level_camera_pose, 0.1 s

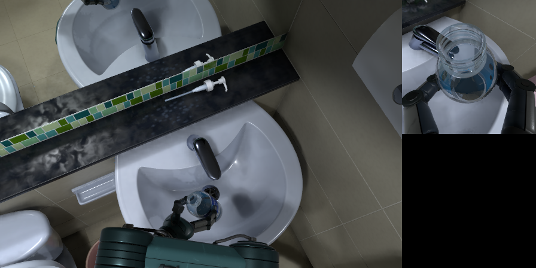R 51 1011 198, 63 41 66, 78 -31 -54, 59, tips 0 -38 122, 10 34 123, -10 36 123. Camera 1947, 4 93 36, 100 -5 0
R513753300563541566578469446059t500500500i500500500m500500500

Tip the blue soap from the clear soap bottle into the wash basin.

R513753300563541566578469446044t500517498i500485498m500486499
